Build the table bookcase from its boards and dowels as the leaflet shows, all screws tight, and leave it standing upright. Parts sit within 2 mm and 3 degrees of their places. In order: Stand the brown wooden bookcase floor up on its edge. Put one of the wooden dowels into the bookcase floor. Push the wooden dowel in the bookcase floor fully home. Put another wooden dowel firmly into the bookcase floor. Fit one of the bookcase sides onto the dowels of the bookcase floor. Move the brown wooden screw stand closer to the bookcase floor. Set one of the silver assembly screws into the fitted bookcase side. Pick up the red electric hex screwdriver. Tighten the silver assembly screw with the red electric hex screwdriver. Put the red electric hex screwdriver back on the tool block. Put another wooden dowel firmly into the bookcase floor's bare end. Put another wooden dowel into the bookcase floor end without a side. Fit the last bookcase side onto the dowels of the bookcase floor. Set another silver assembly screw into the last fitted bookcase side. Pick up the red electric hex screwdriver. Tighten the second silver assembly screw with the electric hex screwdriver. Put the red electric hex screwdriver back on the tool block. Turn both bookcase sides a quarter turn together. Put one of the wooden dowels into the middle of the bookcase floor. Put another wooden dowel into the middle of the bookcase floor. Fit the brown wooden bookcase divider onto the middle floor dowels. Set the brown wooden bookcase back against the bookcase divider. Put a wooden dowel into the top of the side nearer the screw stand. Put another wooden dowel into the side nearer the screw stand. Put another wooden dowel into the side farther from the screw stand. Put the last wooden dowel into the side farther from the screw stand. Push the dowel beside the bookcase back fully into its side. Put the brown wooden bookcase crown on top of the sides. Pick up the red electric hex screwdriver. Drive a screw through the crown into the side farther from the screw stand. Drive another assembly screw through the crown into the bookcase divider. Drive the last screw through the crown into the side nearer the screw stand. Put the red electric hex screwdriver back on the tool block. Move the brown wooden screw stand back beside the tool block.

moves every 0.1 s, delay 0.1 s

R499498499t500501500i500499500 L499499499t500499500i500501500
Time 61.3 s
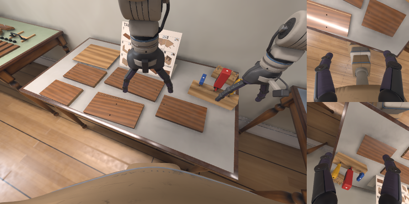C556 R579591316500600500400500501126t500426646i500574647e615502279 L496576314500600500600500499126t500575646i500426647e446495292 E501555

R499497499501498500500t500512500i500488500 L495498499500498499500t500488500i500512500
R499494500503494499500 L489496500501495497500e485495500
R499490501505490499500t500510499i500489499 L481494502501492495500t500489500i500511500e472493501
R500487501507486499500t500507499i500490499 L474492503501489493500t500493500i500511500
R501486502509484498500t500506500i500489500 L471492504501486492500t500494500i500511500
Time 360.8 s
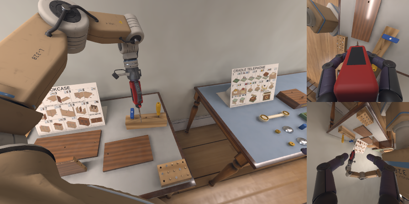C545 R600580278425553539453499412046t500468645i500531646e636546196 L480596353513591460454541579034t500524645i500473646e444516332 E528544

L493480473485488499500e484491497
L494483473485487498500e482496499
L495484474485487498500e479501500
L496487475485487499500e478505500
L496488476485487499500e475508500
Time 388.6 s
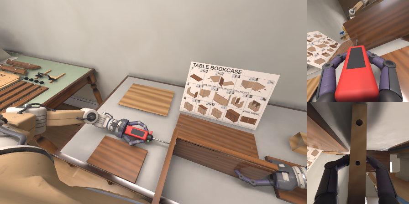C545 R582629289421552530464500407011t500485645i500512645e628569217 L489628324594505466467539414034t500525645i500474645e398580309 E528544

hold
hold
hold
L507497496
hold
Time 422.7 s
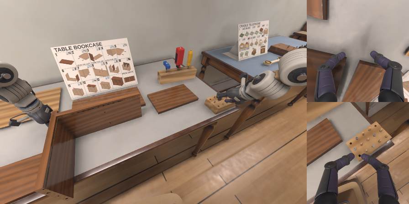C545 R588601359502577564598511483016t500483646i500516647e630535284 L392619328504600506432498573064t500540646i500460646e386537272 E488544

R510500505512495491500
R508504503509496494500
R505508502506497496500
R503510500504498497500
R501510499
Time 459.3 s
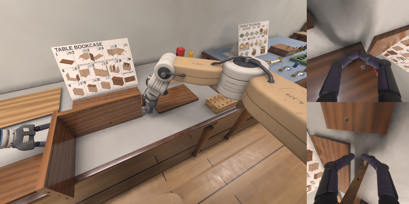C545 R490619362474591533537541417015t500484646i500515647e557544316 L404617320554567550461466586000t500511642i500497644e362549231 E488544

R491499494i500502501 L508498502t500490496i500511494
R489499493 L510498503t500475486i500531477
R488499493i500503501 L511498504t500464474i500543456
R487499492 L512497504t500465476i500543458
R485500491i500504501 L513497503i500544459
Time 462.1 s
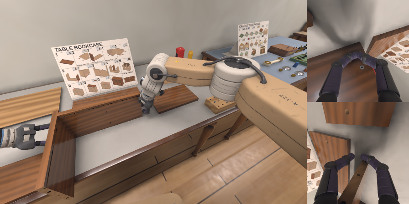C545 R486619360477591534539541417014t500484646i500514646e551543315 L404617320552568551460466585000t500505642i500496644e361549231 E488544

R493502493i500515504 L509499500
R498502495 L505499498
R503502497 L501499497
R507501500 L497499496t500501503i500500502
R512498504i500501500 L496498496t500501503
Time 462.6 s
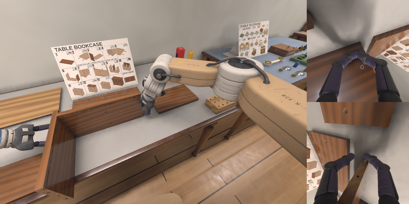C545 R487619360474591533538541417027t500484646i500527650e555544316 L404617319554567551462466586000t500504643i500495645e362549230 E488544

R513499504i500491497 L498498497t500500502
R510499503i500489497 Lt500485492i500525486
Ri500490497 Lt500470480i500543466
Lt500465472i500550453
Lt500464471i500550450
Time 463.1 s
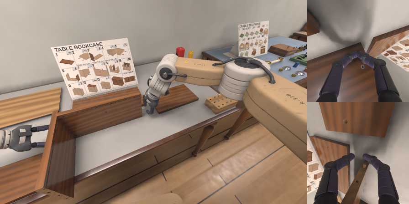C545 R491619362473591533537541417018t500484646i500518647e558544317 L403617319555567550462466586000t500505645i500495647e361549230 E488544

R503499500 Lt500467473i500549452
R505500501 L499499500t500473479i500544462
R505500501 L497500500t500479485i500538471
R503499500 Lt500484489i500530479
Lt500490493i500521486
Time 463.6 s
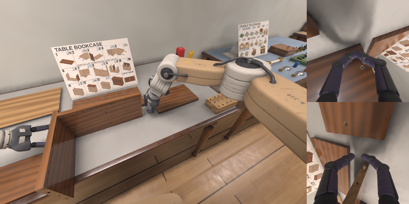C545 R492620363473591533537541417016t500484646i500516646e559544317 L401618319555567550462466586000t500505644i500495646e361549230 E488544

R502499499 Lt500496497i500512494
Lt500502500i500501499
Lt500502500i500501500
Li500500499
R502497499501499500500 Li500501499
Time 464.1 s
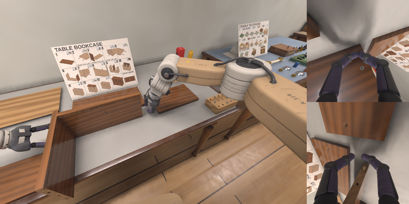C545 R493620363473591533537541417016t500484646i500516646e559544317 L402618319555567550462466586000t500509644i500495646e361549230 E488544

R504495498502498499500 Lt500495497i500508496
R507493497502496499500 Lt500480488i500529480
R510491496503494498500 Lt500473482i500537469
R513488496505492498500 Lt500480487i500529478
R517486495506490497500 Lt500488492i500521486
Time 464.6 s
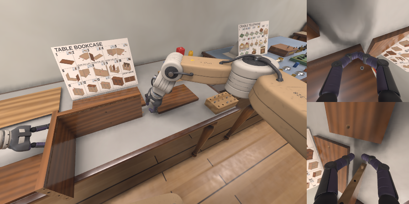C545 R496616362473589536545545423016t500484646i500516646e565542317 L402618319555567550462466586000t500506642i500497644e361549230 E488544

R522484493507488496500 Lt500494496i500512493
R530482491508487495500 Lt500501500i500503499
R537483489509486495500 Lt500504502i500497502
R543484488509485495500 Lt500504501
R547485487509484495500
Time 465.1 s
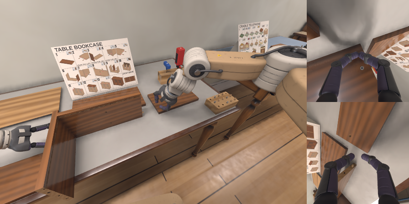C545 R512608357471585543566551444016t500484646i500516646e585537316 L401618319555567550462466586000t500511643i500494646e361549230 E488544

R551486486509484495500 Lt500487494i500518489
R553488486509485495500 Lt500472483i500537469
R554489485508486495500 Lt500466474i500544454
R553490486508487495500 Lt500472479i500539463
R553491486508487495500 Lt500478485i500533473
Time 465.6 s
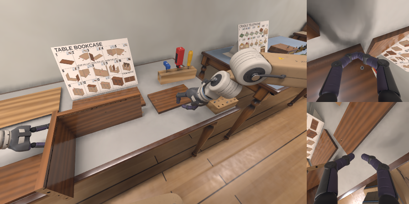C545 R539601350466580549582551473016t500484646i500516646e615536301 L401618319555567550462466586000t500505640i500497643e361549230 E488544

R554493486507487495500 Lt500485491i500526481
R553494486507487496500 Lt500491494i500519488
R554493485508487496500 Lt500497498i500511494
R553494485508488496500 Lt500502501i500502500
R554495485508488496500 Lt500504502i500497502
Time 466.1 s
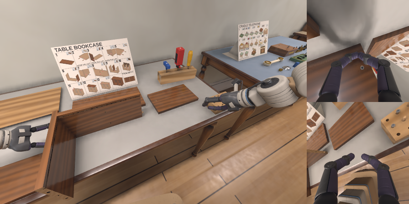C545 R568598343460576551589546500016t500484646i500516646e637540272 L401618319555567550462466586000t500508641i500496644e361549230 E488544

R553495486508487496500 Lt500503502i500497502
R553495486508487495500e509507452
R553496486508487495500e505508458 Lt500487494i500518489
R546497488507489496500e503507469 Lt500472483i500537470
R529498492504493497500 Lt500466474i500544455
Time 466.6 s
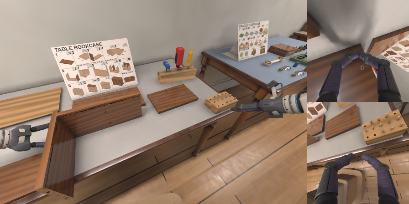C544 R595596336454572553589537526016t500484646i500516646e642544246 L401617319555567550462466586000t500507641i500497643e361549231 E488544

R516499495502495498500 Lt500472480i500539464
R511498496502497499500 Lt500479485i500533473
R511498496502497499500 Lt500485490i500527481
R511498496502497499500 Lt500491494i500519488
R511499496501498499500e501491497 Lt500496498i500511495
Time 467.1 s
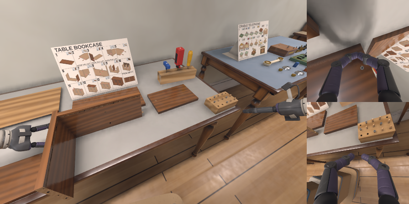C545 R602596334452571552588534534016t500484646i500516646e642544243 L401617319555567550462466586000t500506641i500496644e361549231 E488544

R511499496501498499500e501480496 Lt500502501i500502500
R512499496502498499500e499468496 Lt500504502i500496502
R512498496502497499500e497459499 Li500497502
R514497496503496498500e493455507
R517498495504494498500e491456511 Lt500486493i500521487
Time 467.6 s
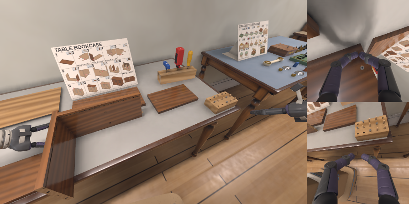C545 R609595333451570552586531540016t500484646i500516646e640526242 L401617319554567550462466586001t500511643i500493646e361549231 E488544

R519499494504494498500e490463514 Lt500471482i500539467
R519499493504494498500e491473515 Lt500466475i500544455
R520499493504494498500e492480515 Lt500473481i500538465
R527498492506492497500e493485520 Lt500480486i500533473
R536499490508488496500e496494523 Lt500486491i500526482
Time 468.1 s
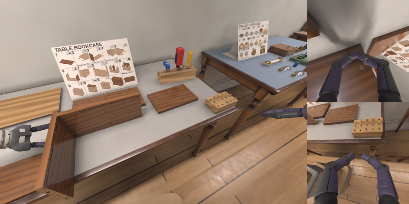C545 R620595330448568551582523553016t500484646i500516646e636511250 L401617319554567550462466586000t500505640i500496644e361549231 E488544

R540499489510485495500e501508522 Lt500492495i500518489
R537499490510485495500e506520515 Lt500497499i500510495
R531499490509485496500e508526510 Lt500503501i500501500
R524499492509486496500e509528506 Lt500505502i500497502
R518500495508489496500e508526504
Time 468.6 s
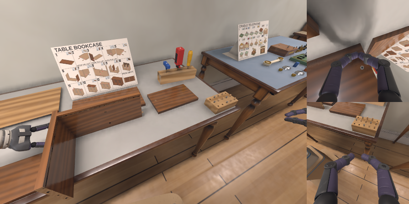C545 R638595325440565546565506576016t500484646i500516646e638520257 L401618319554567550462466586000t500510642i500495645e361549231 E488544

R511500497506493498500 Lt500500501i500501500
R505499498503496499500 Lt500482491i500525484
Lt500469480i500541464
R500498499 Lt500467475i500543456
R500498499501500500500 Lt500474481i500537466
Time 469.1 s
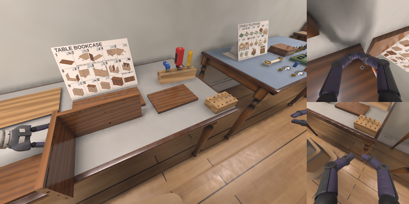C545 R641595324438564545559500580016t500484646i500516646e639525257 L401617319554567550462466586000t500506641i500497644e361549231 E488544

Lt500481487i500531475
Lt500487492i500524483
Lt500493496i500517490
Lt500499499i500508496
Lt500504502i500499501
Lt500504502i500497502 B501500501
B508499509
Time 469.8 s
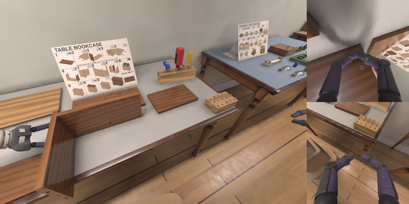C545 R641595324438564546559500580016t500484646i500516646e639525258 L401617319554567550462466586000t500509642i500495645e361549231 E488544

R499499499 Lt500494497i500510495 B519497523
Lt500478487i500532477 B529495536
Lt500467475i500543456 B535494544
Lt500474482i500536467 B539494548
Lt500482488i500530477 B536495544
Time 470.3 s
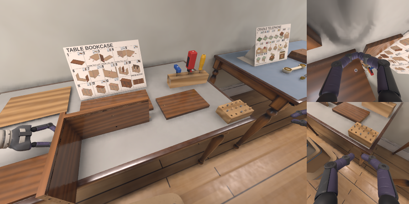C544 R641595325438564546559500580016t500484646i500516646e638525262 L401617320554567550462466586000t500505640i500497643e360549231 E488544

Lt500488493i500523485 B528496534
Lt500494497i500515491 B518497522
Lt500499500i500507497
Lt500505503i500498502
Li500497502
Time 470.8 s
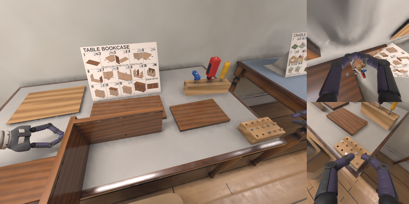C545 R641595324438564546559500580016t500484646i500516646e639525256 L401617319554567550462466586000t500508641i500496644e360549229 E488544

hold
Lt500495499i500507497
Lt500479489i500530480
Lt500467478i500544460
Lt500471480i500540464
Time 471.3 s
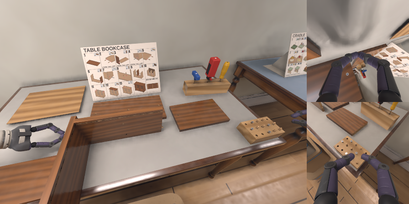C545 R641595324438564546559500580016t500484646i500516646e639525257 L401617319554567550462466586000t500507642i500497644e361549231 E488544

Lt500478486i500533473
Lt500485490i500527481
Lt500491494i500519488
Lt500498498i500510495
Lt500504501i500500501
Lt500504502i500497502
hold
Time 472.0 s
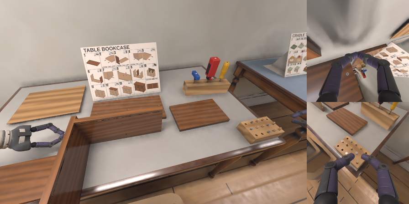C545 R641595324438564546559500580016t500484646i500516646e639525257 L401617319554567550462466586000t500509642i500495645e361549231 E488544

Lt500495498i500508496
Lt500479488i500530478
Lt500468476i500542458
Lt500474481i500537466 E499500
Lt500480486i500530475 E487500
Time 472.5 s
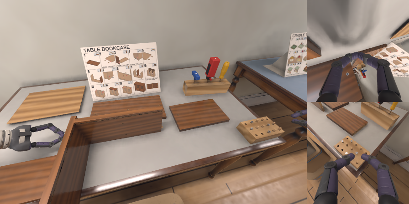C545 R641595324438564546559500580016t500484646i500516646e639525257 L401617319554567550462466586000t500506640i500497644e361549231 E488544

Lt500487492i500523484 E463500
Lt500493496i500516490 E436500
Lt500499500i500508497 E423500
Lt500504503i500499502 E434500
Lt500504502i500497502
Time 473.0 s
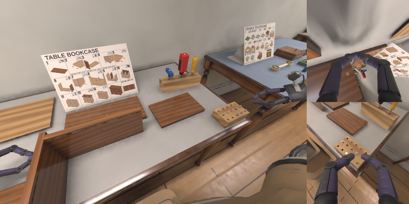C545 R609595360428564526534500594016t500484646i500516646e626525295 L380617288538567564439466572000t500508641i500496645e366549191 E472544

Li500498502
hold
Lt500499501i500501500
Lt500497501i500503499
Lt500496501i500504499
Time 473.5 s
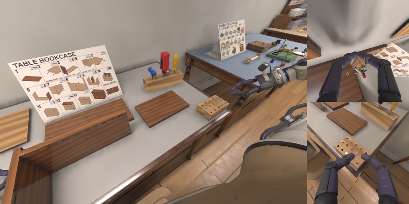C545 R600595367426564522528500596016t500484646i500516646e621525303 L376617280534567566435466568000t500510643i500494646e369549182 E468544

hold
R499502499 Lt500485494i500521488
R498511499 Lt500487494i500519489
R498517499 Lt500495498i500509496
R499520499 Lt500501500i500502499
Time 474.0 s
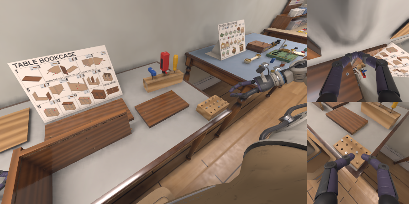C545 R599600367426564522528500596016t500484646i500516646e621528305 L376617280534567566435466568000t500507644i500496646e369549182 E468544

R499518499 Li500501499
R500514499
R500507499 Li500502499
hold
R500499498
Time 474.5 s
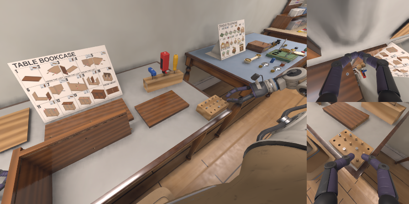C545 R599607367426564522528500596016t500484646i500516646e621533306 L376617280534567566435466568000t500508644i500494646e369549182 E468544

Li500503499
hold
hold
hold
Lt500498500
Li500503499
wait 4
R499498499
hold
hold
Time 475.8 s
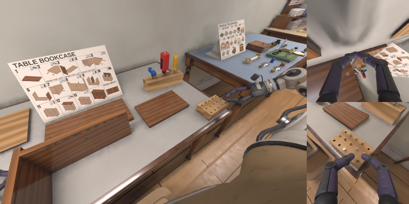C545 R599606367426564522528500596016t500484646i500516646e621533307 L376617280534567566435466568000t500508645i500494646e369549182 E468544

hold
R500502499
R500506499500499500500 Li500504498
R501508498
R501508498 Lt500498499
R500506498 Li500504499
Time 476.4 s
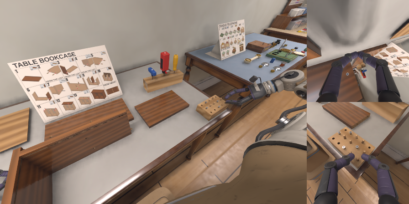C545 R599610367426564521527500596016t500484646i500516646e621537307 L376617279534567566435466568000t500508645i500495646e369549182 E468544

R500505499
R501503499
R500502499
hold
hold
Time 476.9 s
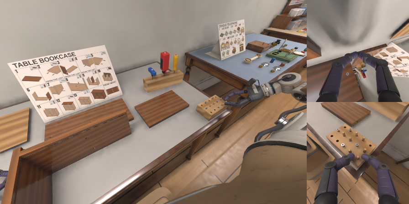C545 R599613367426564521527500596016t500484646i500516646e620539308 L376617279534567566435466568000t500508645i500495647e369549182 E468544

hold
Rt500504500i500495500
hold
Rt500504500
Rt500504500i500495500
Rt500504500i500495500
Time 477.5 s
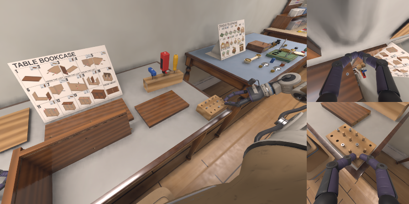C545 R599613367426564521527500596007t500488646i500511647e620539308 L376617279534567566435466568000t500508645i500495647e369549182 E468544

Rt500505500i500495500
Rt500502499i500497498
Rt500504498i500492496
Rt500505497i500491495
Rt500506497i500490496
